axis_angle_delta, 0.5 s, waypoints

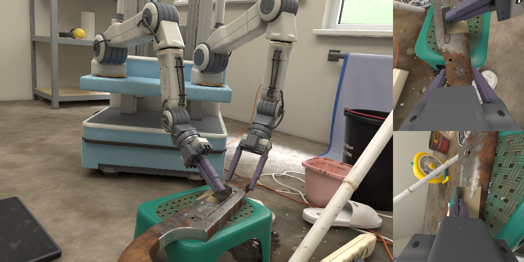R 762 218 188, 66 53 -53, -26 -50 -83, 2. L 645 289 163, 47 -32 -82, -55 -83 1, 62. Camera 1496 141 512, -97 1 -24, -1 100 9

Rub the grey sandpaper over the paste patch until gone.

right position: 0.5 -1.6 4.2; rotation: -0.55 0.59 -0.59 1.0; gripper: 0.4
left position: 0.1 0.0 -0.2; rotation: 0.69 -0.29 -0.66 0.6; gripper: 5.9
